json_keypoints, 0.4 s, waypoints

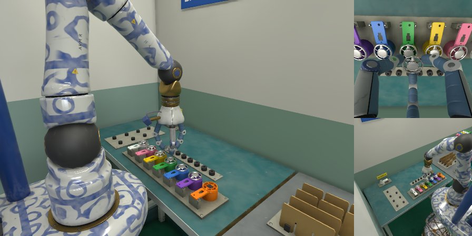R 363 52 87, -1 2 -100, 50 87 1, 37, tips 0 -27 147, 23 13 147, -23 13 146. Base. Camera -41 -468 416, 61 73 -32, 77 -64 -1
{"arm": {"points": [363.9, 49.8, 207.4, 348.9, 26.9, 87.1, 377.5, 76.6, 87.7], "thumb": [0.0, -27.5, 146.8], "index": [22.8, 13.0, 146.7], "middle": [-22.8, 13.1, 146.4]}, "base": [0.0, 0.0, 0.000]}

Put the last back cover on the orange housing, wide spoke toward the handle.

{"arm": {"points": [356.7, -97.9, 202.1, 345.3, -115.4, 82.0, 366.7, -78.8, 82.1], "thumb": [0.0, -21.9, 144.7], "index": [15.8, 8.6, 143.7], "middle": [-16.4, 9.6, 143.8]}, "base": [-0.1, 0.0, 0.000]}
